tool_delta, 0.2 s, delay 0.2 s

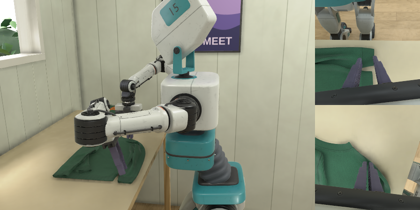R -152 538 1471, 0 100 0, 98 0 -18, 6. L -146 530 1078, 28 96 -2, -3 -1 -100, 33. Base. Camera 1379, -1 25 97, 100 2 0

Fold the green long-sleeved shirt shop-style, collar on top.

R499507512500500500502 L515500524495503518500 B500500500
